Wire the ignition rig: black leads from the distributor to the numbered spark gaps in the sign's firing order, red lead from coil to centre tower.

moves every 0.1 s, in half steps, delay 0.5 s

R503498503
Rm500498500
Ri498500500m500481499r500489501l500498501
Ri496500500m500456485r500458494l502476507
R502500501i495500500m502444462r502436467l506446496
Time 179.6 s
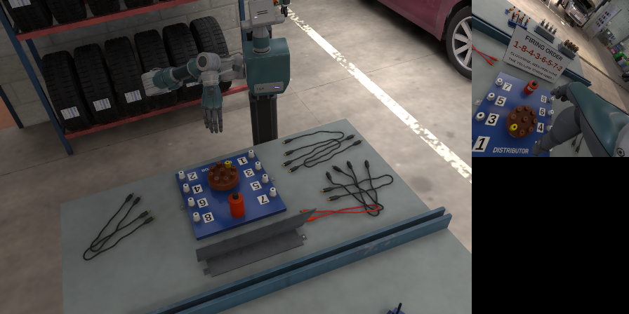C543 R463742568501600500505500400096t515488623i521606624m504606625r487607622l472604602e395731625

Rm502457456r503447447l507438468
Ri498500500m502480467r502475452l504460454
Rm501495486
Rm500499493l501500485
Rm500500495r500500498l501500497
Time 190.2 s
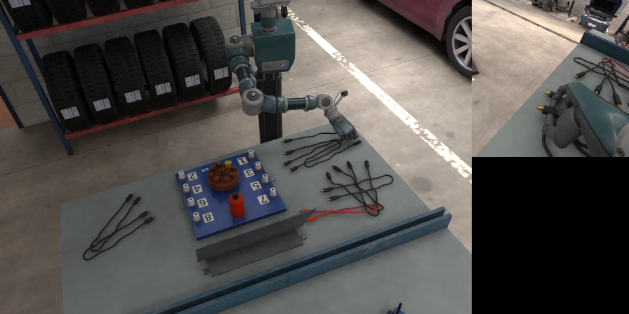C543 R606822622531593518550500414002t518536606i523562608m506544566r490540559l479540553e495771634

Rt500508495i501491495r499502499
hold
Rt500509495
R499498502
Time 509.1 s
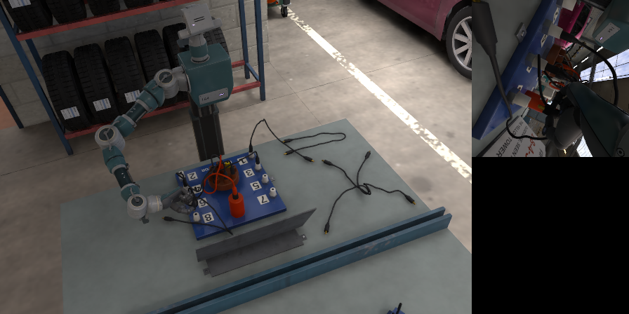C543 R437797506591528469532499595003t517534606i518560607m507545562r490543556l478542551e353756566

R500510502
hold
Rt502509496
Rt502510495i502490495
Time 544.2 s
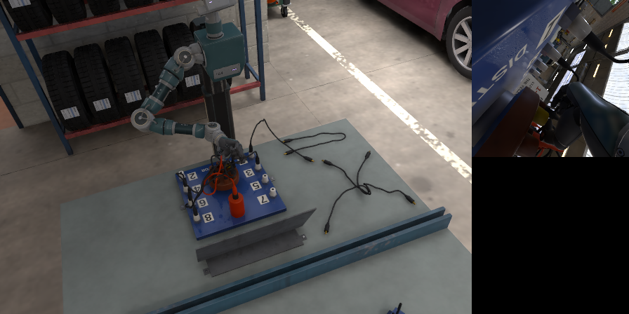C543 R471796561493499400600502493013t518527607i518567608m506543574r490541564l478540558e371779625

R502424508
R501442504
R501462504
hold
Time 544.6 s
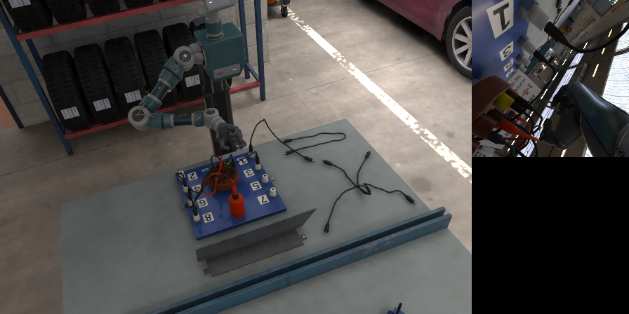C543 R471780568493499400600502493013t518527607i518567608m506543574r490541566l479539559e369774622

hold
hold
hold
hold
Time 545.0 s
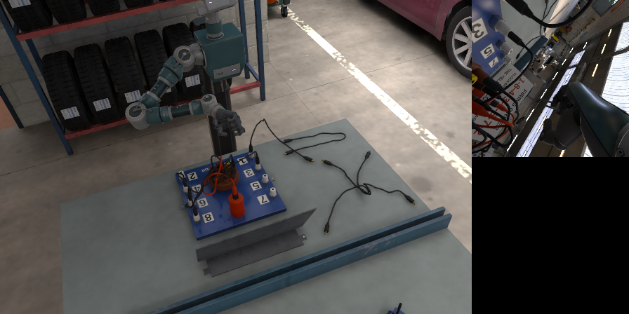C543 R471764569493499400600502493013t518527607i518567608m506543574r490541566l479539560e369767618

R500494502e498492500
R500482502e498480500
R500464502e498466500
R503448503e500456500
R503446503e500452500
R503452503e498454500
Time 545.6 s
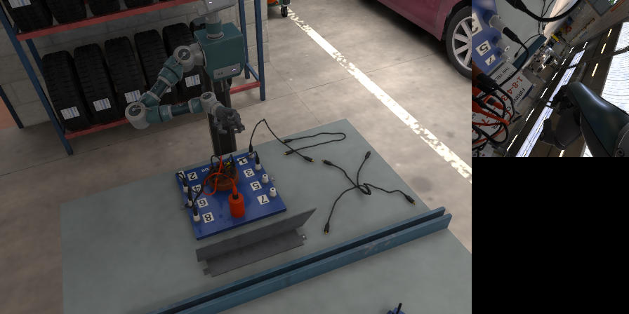C543 R471762569493499400600502493013t518527607i518567608m506543574r490541566l479539560e370767617

R501462504e497458503
R500468502e495460505
R500480502e495470505
Re497486505
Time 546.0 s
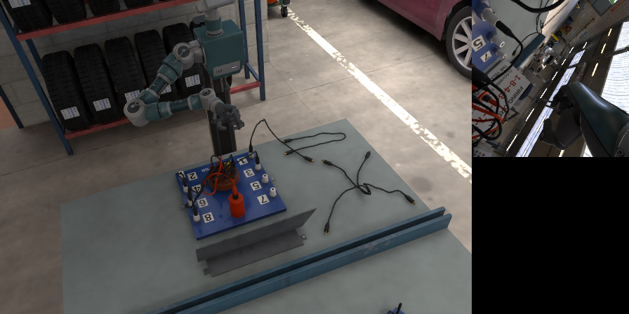C543 R471756569493499400600502493013t518527607i518567608m506543574r490541566l479539560e370761617

R501500504
hold
hold
hold
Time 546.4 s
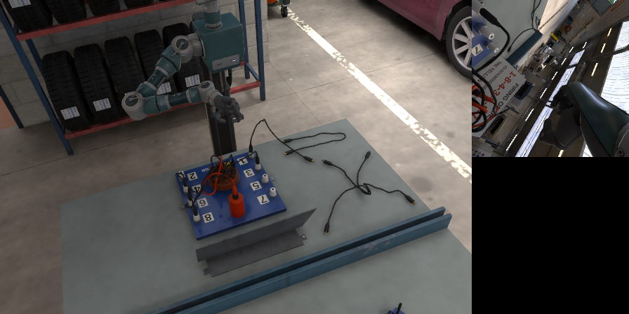C543 R471747569493499400600502493013t518527607i518567608m506543574r490541566l479539560e370753617

B504503505
B513511515
B525521529
B536531542
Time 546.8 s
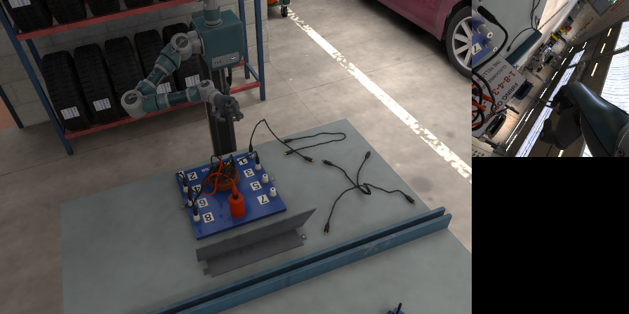C543 R471746569493499400600502493013t518527607i518567608m506543574r490541566l479539560e370751617

B544538552
B548542557
B548542557
B544539553
B538533545
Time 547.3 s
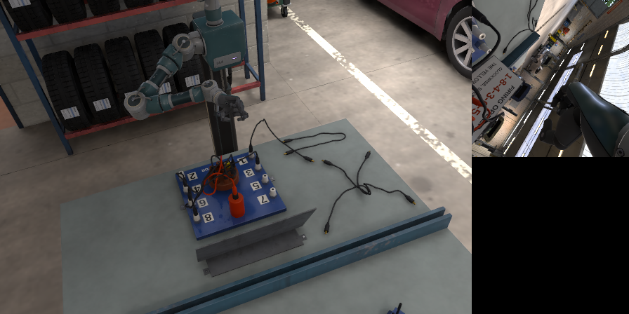C543 R480746568497499400600501497013t518527607i518567608m506543574r490541566l479539560e378751611

B528525534
B517515520
B507506509
B508503508
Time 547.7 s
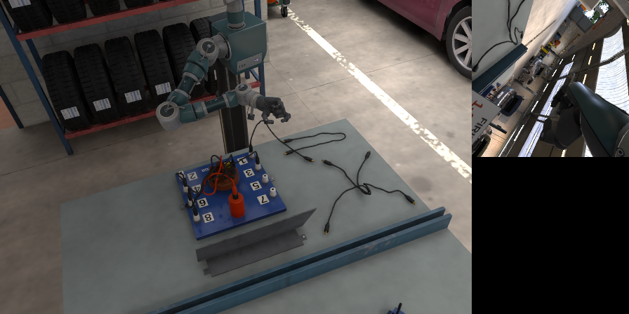C543 R525747561512499401599502512013t518527607i518567608m506543574r490541566l479539560e416751590

B517506517
B531513530
B542519541
B550523548
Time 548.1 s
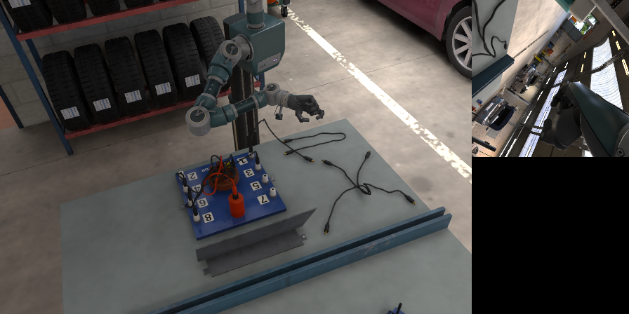C543 R555746562522499403597502522013t518527607i518567608m506543574r490541566l479539560e442751579

B553524551
B552524551
B549523548
B543520543
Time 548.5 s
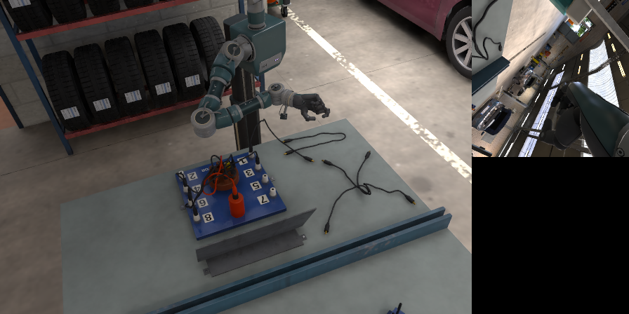C543 R563746562526499404596501526013t518527607i518567608m506543574r490541566l479539560e453751574

B536516535
B526511526
B514506514
hold
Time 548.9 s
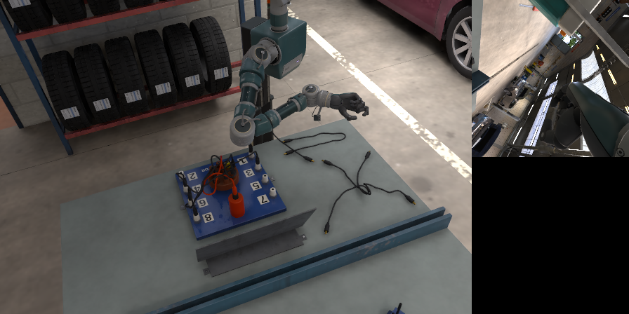C543 R603747562540499408592502540013t518527607i518567608m506543574r490541566l479539560e490751559

hold
hold
hold
hold
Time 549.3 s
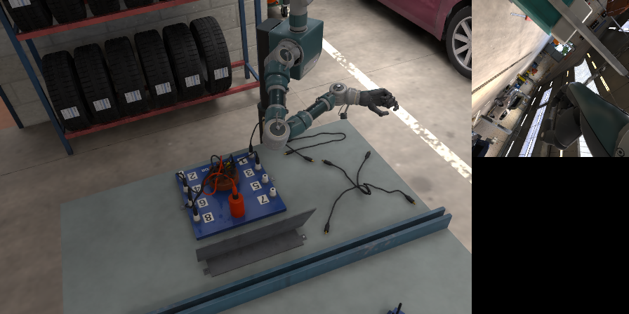C543 R630746566549499413587502549013t518527607i518567608m506543574r490541566l479539560e518751551

hold
hold
hold
hold
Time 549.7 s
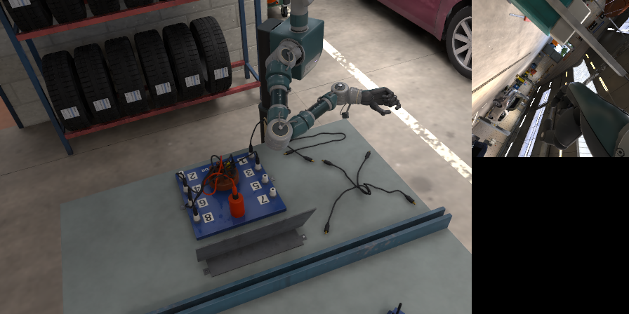C543 R630746567549499413587502549013t518527607i518567608m506543574r490541566l479539560e519751551

hold
R494502483496498501500
R486504462490494502500
R476512440481488505500
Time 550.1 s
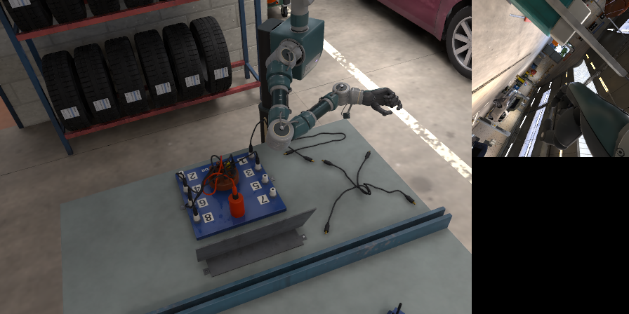C543 R632746567550499413587502550013t518527607i518567608m506543574r490541566l479539560e520751551

R470520431473482507500
R466528430470480512500
R466528439471478516500
R466526447470478518500
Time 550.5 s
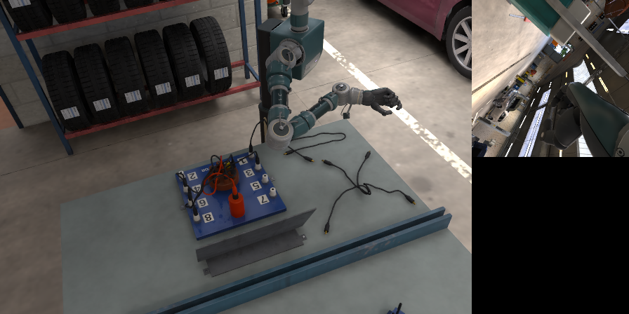C543 R631746566550498413587502550013t518527607i518567608m506543574r490541566l479539560e519750550

R467524453470478520500
R466524457473480523500
R469520460475480525500
R470518464476480527500
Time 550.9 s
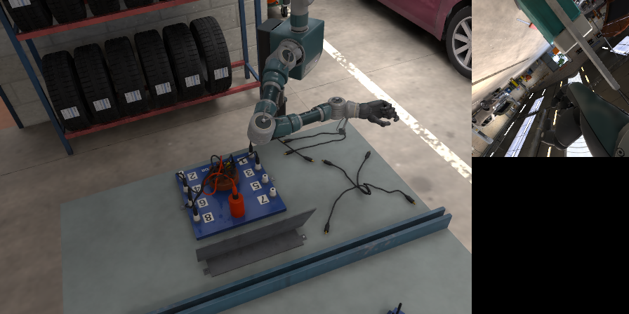C543 R626750552559488420581515557013t518527607i518567608m506543574r490541566l479539560e501741551

R471520466478480528500
R473516468478482528500
R474516471481482530500
R477514473481482532500
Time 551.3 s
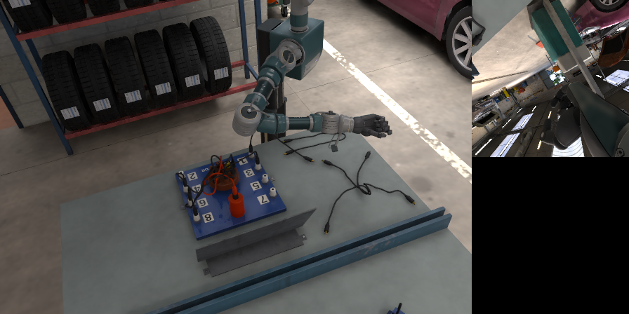C543 R620755542572482433568538563013t518527607i518567608m506543574r490541566l479539560e490732554

R474514470481482532500
R474514470484482533500
R474516471484482533500
R474516471486484535500
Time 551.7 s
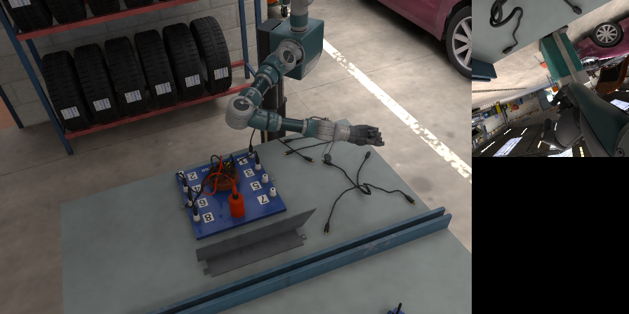C543 R614759535583487446550559563013t518527607i518567608m506543574r490541566l479539560e484726556

R474516471486484535500
R474516471487484536500
R474516471487484536500e519504487
R474516471489486536500e523504486
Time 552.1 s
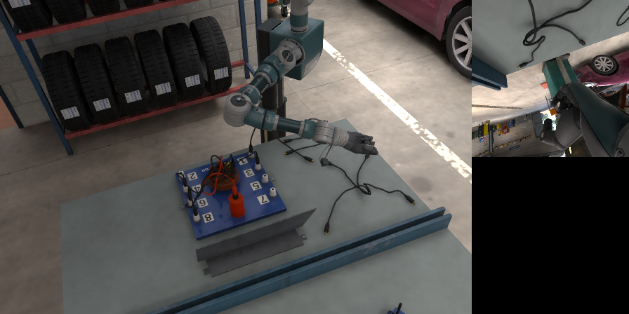C543 R608763528591500458527575560013t518527607i518567608m506543574r490541566l479539560e483723557

R474516471489488536500e525504485
R472520472489488538500
R472518472489488538500
R472520472491488539500
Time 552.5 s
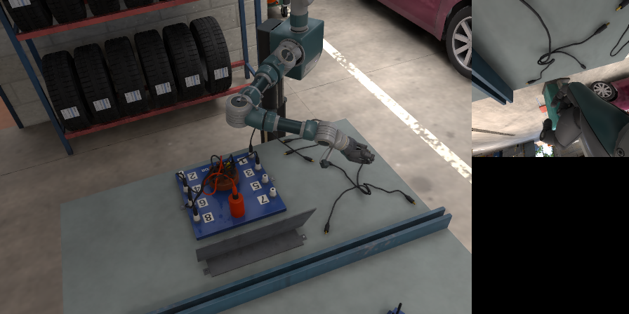C543 R603767522593519468501584553013t518527607i518567608m506543574r490541566l479539560e485724556

R472520472491490539500
R473522474491492539500
R471524474491492539500
R471524474491492539500
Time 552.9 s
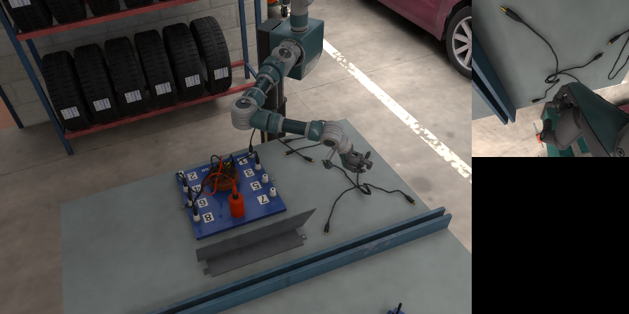C543 R598772516588540475475585546013t518527607i518567608m506543574r490541566l479539560e490725553

R469526475491492539500
R469528475492494541500
R465532478492496541500
R465532478492498541500
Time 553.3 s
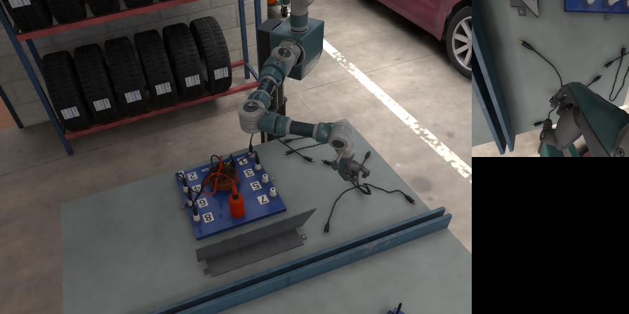C543 R591777510576561478449577538013t518527607i518567608m506543574r490541566l479539560e497727550

R464534478491498539500
R464538480491500539500
R460542481492500541500
R461546483492502541500
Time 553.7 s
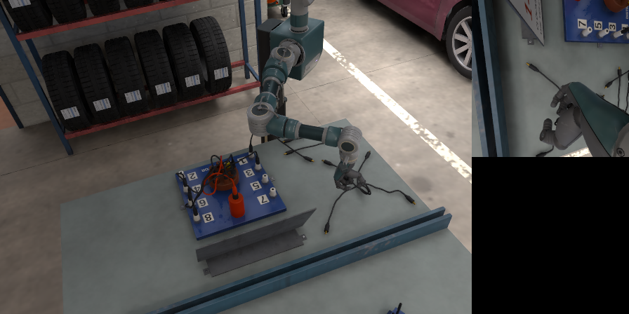C543 R585783505558578479428562531013t518527607i518567608m506543574r490541566l479539560e505729548

R461548483491504539500
R459554484491504539500
R459558486491506537500
R465564490490506534500e549526504
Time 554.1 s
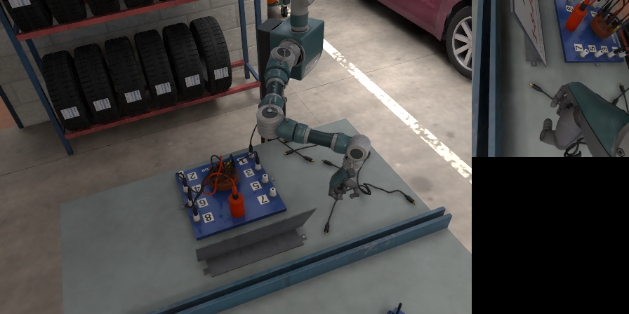C543 R576791500535590475413541527013t518527607i518567608m506543574r490541566l479539560e513731547

R471564493492506525500e549524504
R480554495496504516500
R487542499
R494524501498500500500
